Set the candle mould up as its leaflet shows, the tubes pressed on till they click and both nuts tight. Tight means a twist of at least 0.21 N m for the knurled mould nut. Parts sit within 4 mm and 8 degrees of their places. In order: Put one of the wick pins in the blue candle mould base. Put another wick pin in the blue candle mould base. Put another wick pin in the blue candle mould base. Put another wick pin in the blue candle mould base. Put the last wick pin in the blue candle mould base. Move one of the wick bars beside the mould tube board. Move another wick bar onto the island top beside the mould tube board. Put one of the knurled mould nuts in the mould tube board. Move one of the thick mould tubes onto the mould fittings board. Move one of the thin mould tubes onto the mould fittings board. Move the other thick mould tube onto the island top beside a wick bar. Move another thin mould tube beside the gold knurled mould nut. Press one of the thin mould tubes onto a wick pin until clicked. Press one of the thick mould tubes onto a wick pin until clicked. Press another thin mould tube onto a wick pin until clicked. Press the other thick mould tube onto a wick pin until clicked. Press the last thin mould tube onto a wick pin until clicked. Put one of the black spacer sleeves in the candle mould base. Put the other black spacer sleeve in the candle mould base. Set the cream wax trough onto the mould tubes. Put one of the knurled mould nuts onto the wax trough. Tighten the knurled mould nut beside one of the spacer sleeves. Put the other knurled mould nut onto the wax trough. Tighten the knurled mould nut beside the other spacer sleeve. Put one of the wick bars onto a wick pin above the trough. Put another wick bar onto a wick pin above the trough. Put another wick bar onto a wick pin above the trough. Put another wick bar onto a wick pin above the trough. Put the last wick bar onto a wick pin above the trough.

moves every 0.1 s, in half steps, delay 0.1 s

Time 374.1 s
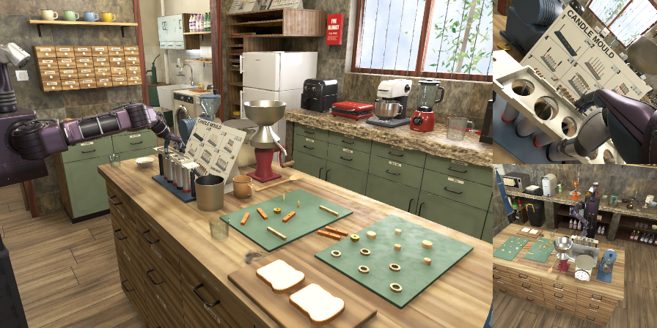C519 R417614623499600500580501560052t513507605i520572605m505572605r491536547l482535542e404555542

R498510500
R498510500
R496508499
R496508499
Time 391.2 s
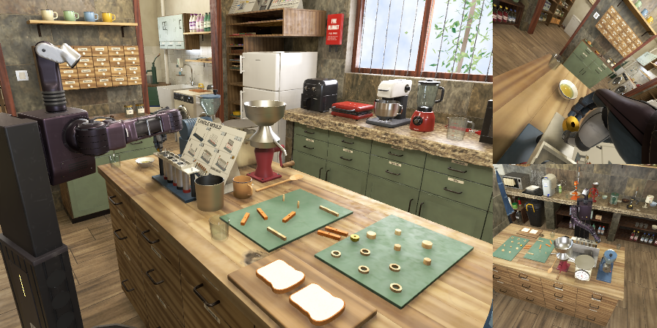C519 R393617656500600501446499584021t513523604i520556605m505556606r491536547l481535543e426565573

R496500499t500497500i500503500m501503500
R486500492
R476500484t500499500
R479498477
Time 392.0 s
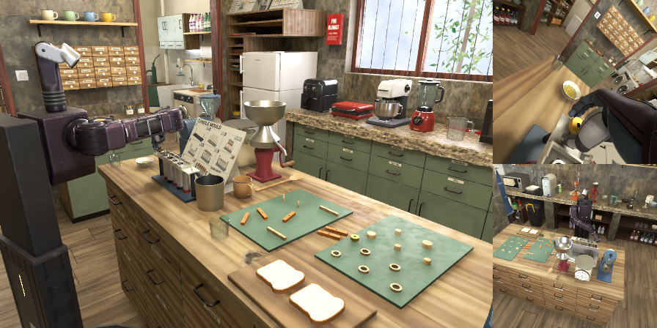C519 R393616654500600500446500584030t513520604i520559605m507565607r491535548l481535544e427564572

R507502537m498496499
R458500503i499497500m500499500r500500502l500500501
R432498470i499500500r499500503l500500501
R454498452l500500501
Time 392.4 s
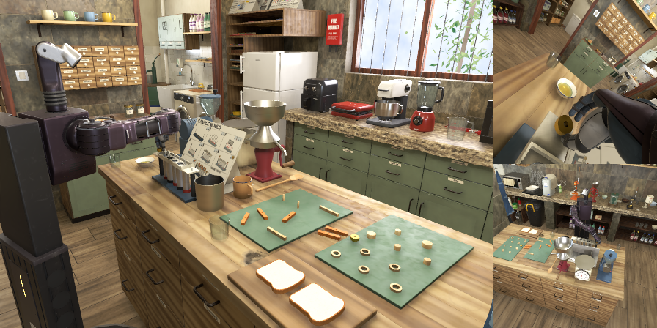C519 R393617658500600499446500584031t510516604i520560605m505560605r492534551l482534547e422567576

R490498460t504504500r500500503l500500501
R540500496l500500501e518496488
R563500531l500500501
R545500545r500500501l500500501
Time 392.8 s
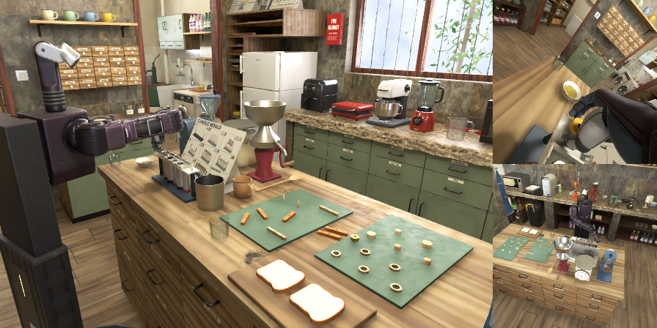C519 R393617654500600500446500584031t513519604i520560605m507564606r492534554l482533548e427565572

R505502536i500497500m499496499
R458498503m499499500
R432498470l501499501
R454498452t501500500
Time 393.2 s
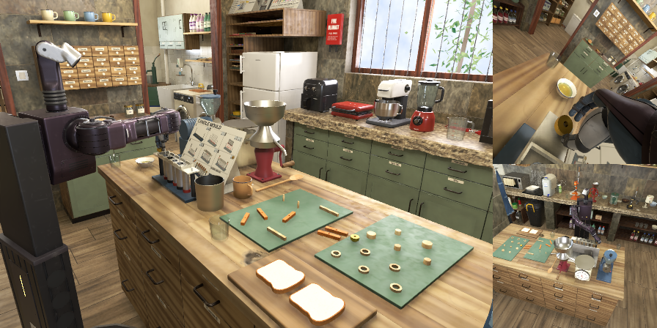C519 R393617658500600499446501584031t509517604i520560605m505560605r492534555l482533549e422567576

R490500460
R540500496e518500488
R561500530
R545500545
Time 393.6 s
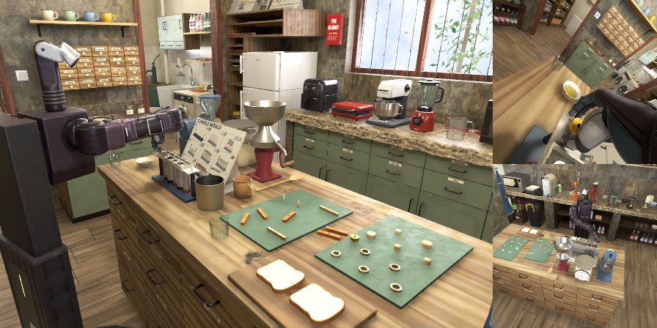C519 R393617654500600500446500584031t513518604i520560605m506564606r492534555l482533550e427564572

R507502537
R458500503
R432498470
R454498452
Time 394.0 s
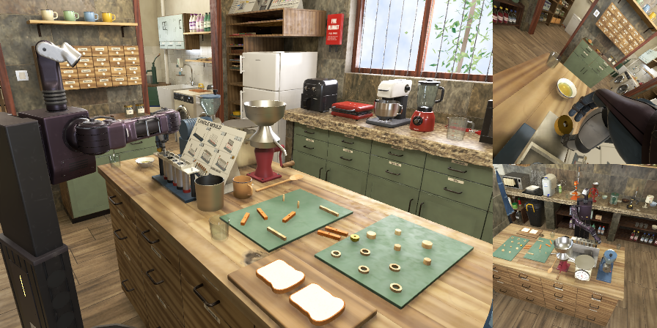C519 R391617657500600500446500584033t510514604i520560606m505560605r492534555l482533550e423565575

R492498460t503505500
R541500494t501502500
R562500528
R545502545m500497499
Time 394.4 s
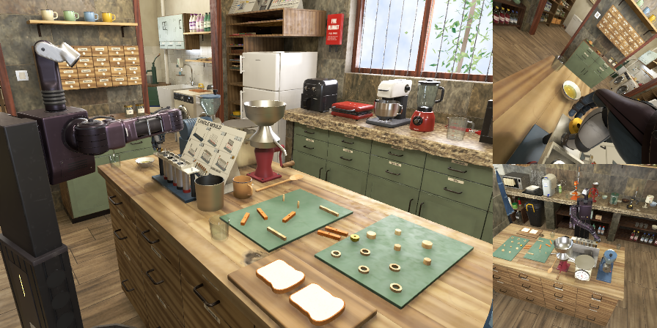C519 R393617654500600500446500584031t513519604i520560606m505565606r492534555l482533550e427565572

R505502536m500496499
R458500503m500499500e484486513
R434498470
R454498452t501500500
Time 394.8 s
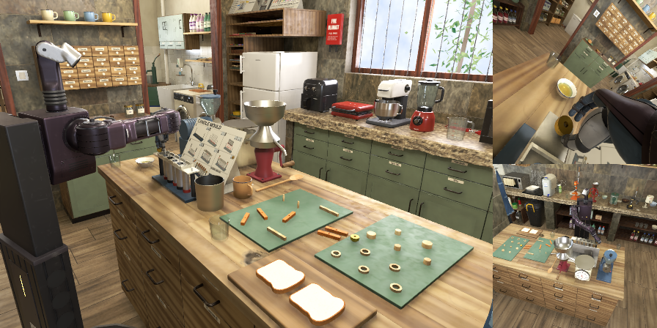C519 R393617658500600500446500584031t510516604i520560606m505560605r492534555l482533550e422567576

R488498459t504504500
R538500495
R563500531t500501500
R545502545m500498499
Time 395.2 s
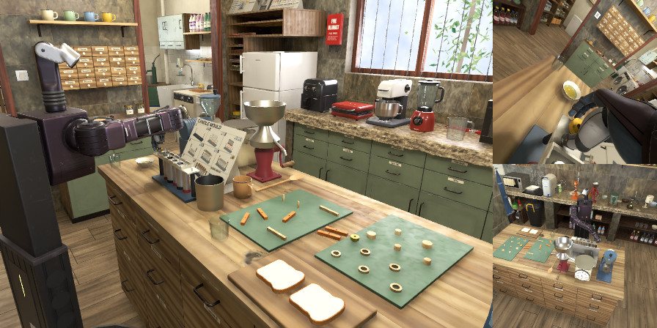C519 R392617654500600500446500584031t513519604i520560606m506564606r492534555l482533550e427564572

R507502537m500496499
R458500503m500499500
R432496470
R454496452
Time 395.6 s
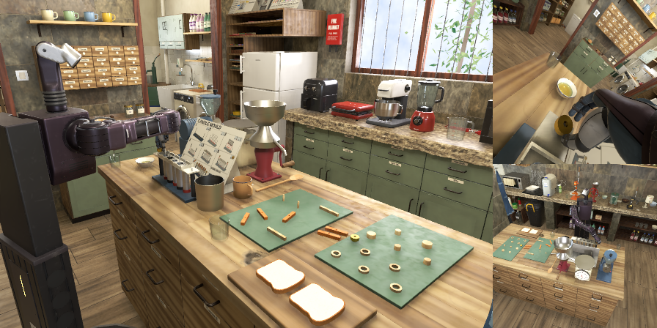C519 R393617658500600499446500584031t509516604i520560606m505560605r492534555l482533550e422567576

R491498458t505504500
R541500494
R561502530e490510509
R545502545e466512526
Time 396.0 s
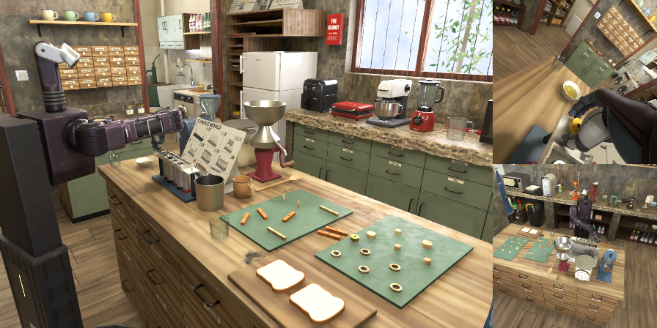C519 R393617654500600500446500584031t513518605i520560606m506565606r492534555l482533550e427565572

R506502539m499496499
R458500503
R434496470
R454496452t501500500
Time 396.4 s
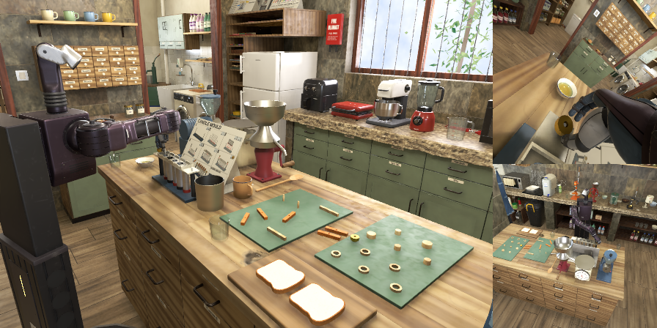C519 R393617658500600500446500584031t509516605i520560606m505560605r492534555l482533550e422566576

R490498460t504504500
R539500494
R563500531t500501500
R545502545m500497499
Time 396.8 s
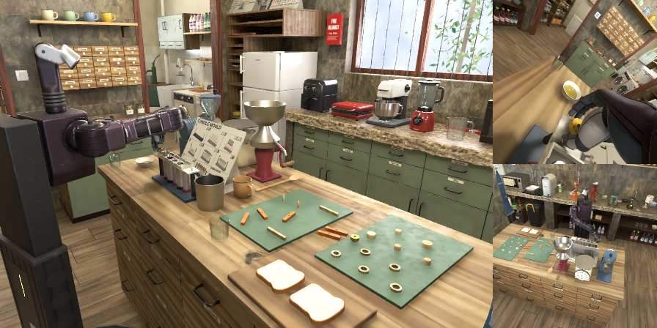C519 R392617654500600500446500584031t513519605i520560606m506565606r492534555l482533550e427564572

R507504537
R458500503e485488511
R432498470e508468495
R454498452e529468481
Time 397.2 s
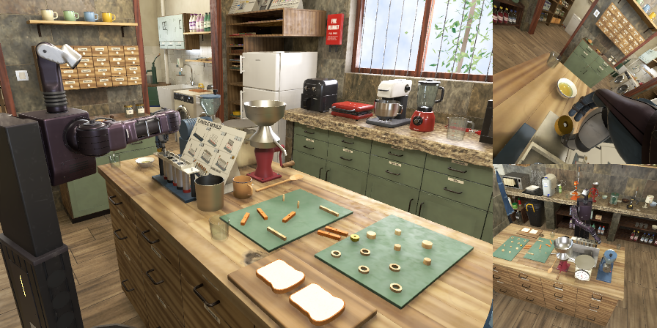C519 R393617658500600500446500584031t509516605i520560606m505560605r492534555l482533550e422567576

R491498458t505504500e533484476
R540500496t502502500
R563500531
R545502545
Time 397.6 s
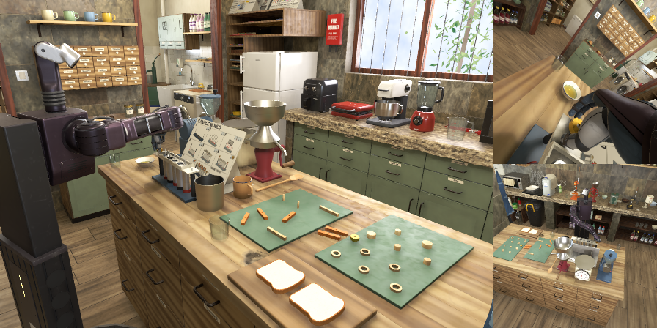C519 R392617654500600500446500584031t513518605i520560606m506564606r492534555l482533550e427563572

R507502537
R458500503
R432498470
R454498452
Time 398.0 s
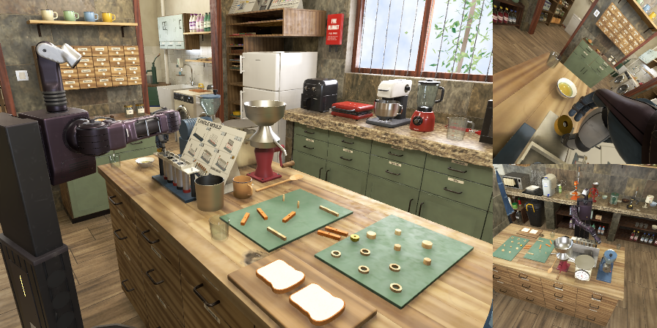C519 R393618658500600500446500584031t510516605i520560606m505560605r492534555l482533550e422566576

R490498460
R540500496e515502489
R561500530
R545502545
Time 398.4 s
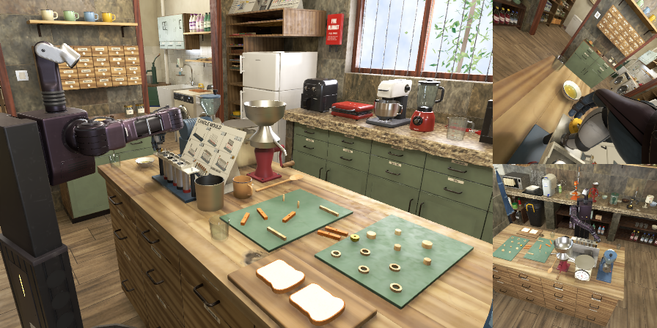C519 R392617654500600500446500584031t513518605i520560606m506564606r492534555l482533550e427564572

R507502537
R458500503
R432498471
R445498466
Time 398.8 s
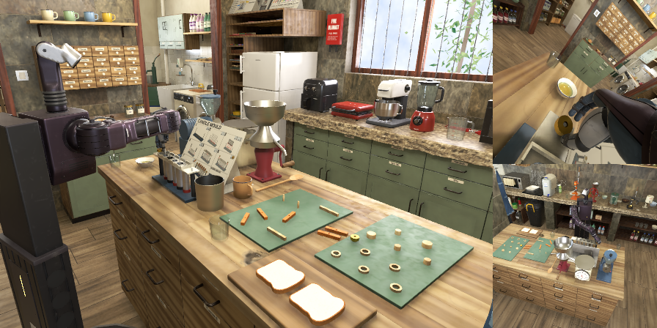C519 R393618658500600499446500584032t511516605i520560606m505560605r492534555l482533550e422566576

hold
hold
hold
hold
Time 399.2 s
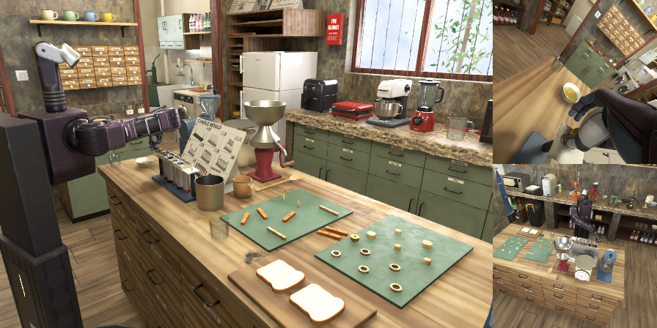C519 R387618655500600500446500584029t513518605i520560606m505560605r492534555l482533550e424564575

R496498499
R498498495
R506498485e513486490
R521500478e524486482
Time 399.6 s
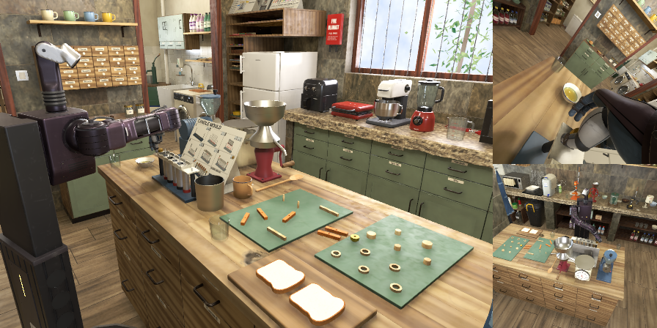C519 R387617655500600500446500584029t513519605i520560606m505560605r492534555l482533550e424564575

R546498498e514502491
R562498528e493524506
R543502544
R505502536
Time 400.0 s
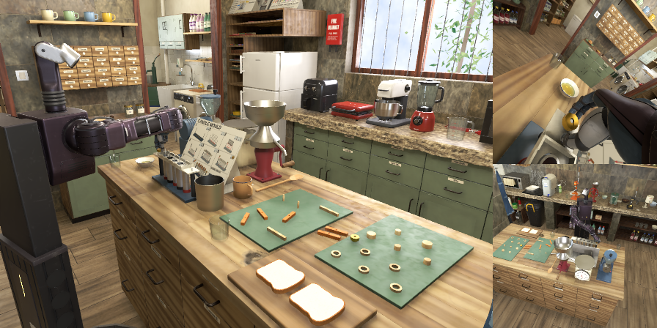C519 R396617656500600500446500584031t513519605i521564606m506562605r492534555l482533550e426564573

R457500505
R432498470
R454498452
R489498457
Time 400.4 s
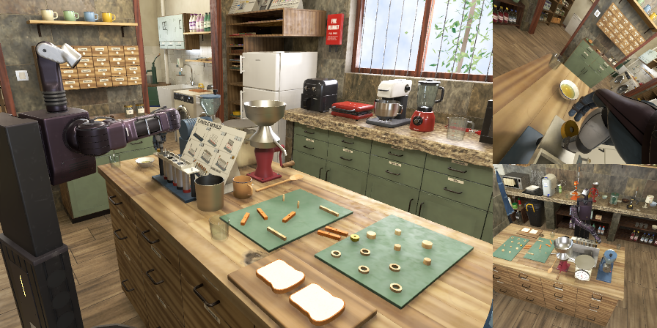C519 R389618655500600500446500584030t512517605i520560606m505560605r492534555l482533550e424563574

R539500494
R561500530
R544500547
R506502539m499496499
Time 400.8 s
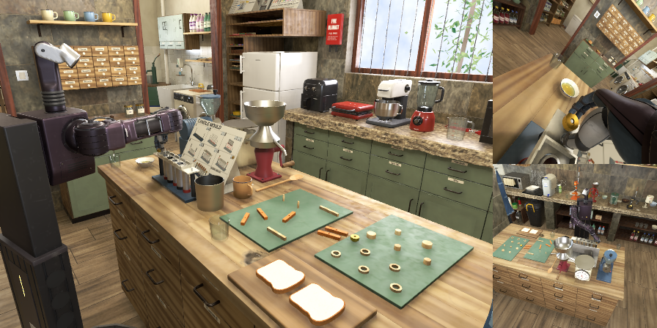C519 R395617656500600500446500584031t513519605i521563606m506562605r492534555l482533550e426565573

R458500503e485488511
R432498470e509468493
R454498452t501500500e529468479
R491498458t504504500
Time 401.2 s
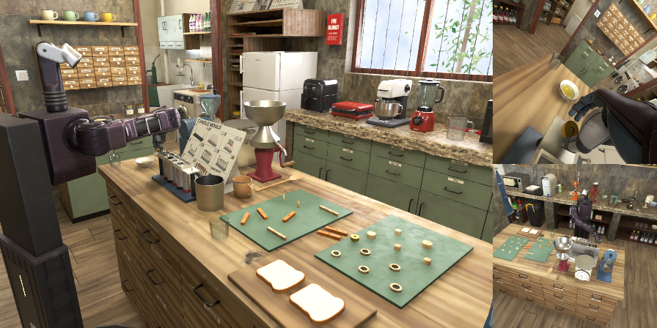C519 R389618656500600500446500584032t510515605i520560606m505560605r492534555l482533550e423564575

R541498494
R561502530
R545502545
R507502537
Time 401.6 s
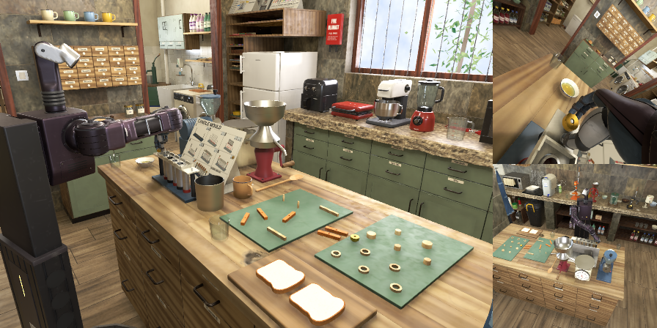C519 R395617656500600500446500584031t513518605i521563606m505562605r492534555l482533550e426564573

R457500505
R432498470
R454498452
R492498458t503505499e533478476
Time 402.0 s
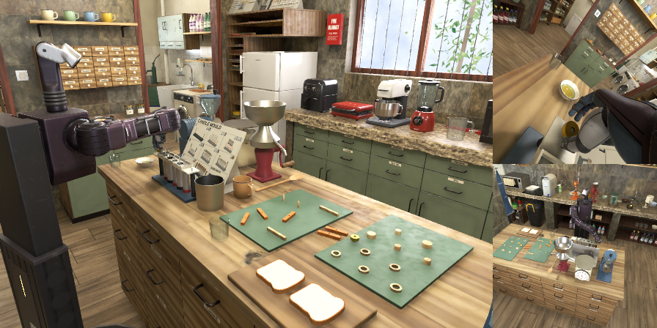C519 R389618656500600500446500584032t511515605i520560606m505560605r492534555l482533550e423565575

R541500494
R563498531
R545502545
R507502537t500499500
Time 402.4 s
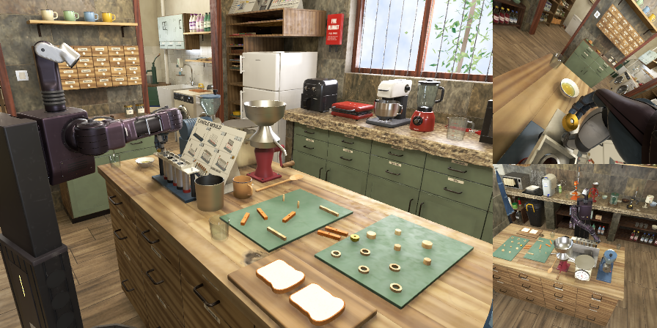C519 R396617656500600500446500584031t513519604i521563606m505562605r492534555l482533550e426564573

R457500505
R432498470
R454498452e529468479
R492498458t503505500
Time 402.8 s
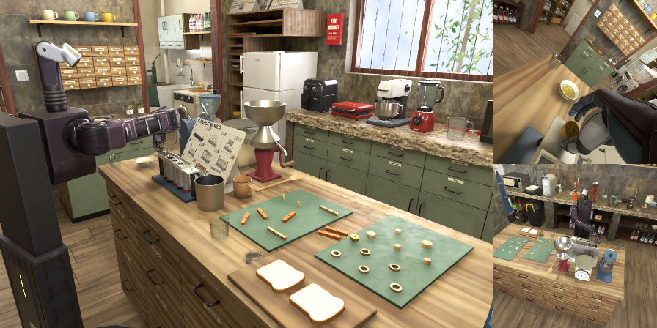C519 R389618656500600500446500584032t511515604i520560606m505560605r492534555l482533550e423565575

R541500494
R561500530
R543502544
R507502537
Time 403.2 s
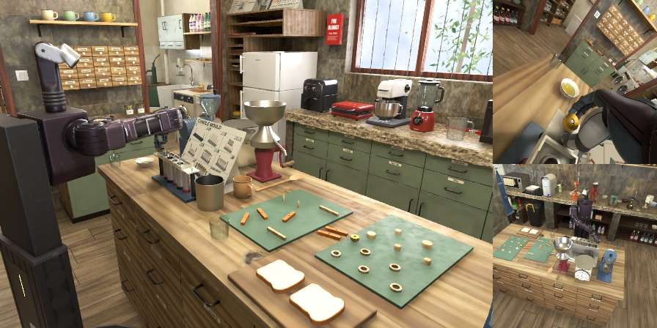C519 R396618656500600500446500584031t513519604i521563606m505562605r492534555l482533550e426564573

R458500503
R432498470
R454498452e530468477
R492498460t504504500
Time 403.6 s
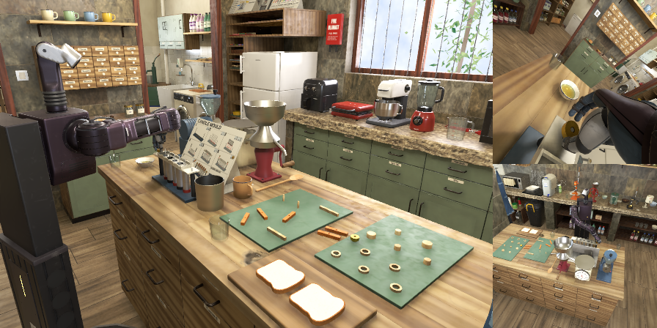C519 R389618656500600500446500584032t511516605i520560606m505560605r492534555l482533550e423565575

R541500494
R563500531
R545502545
R507502537
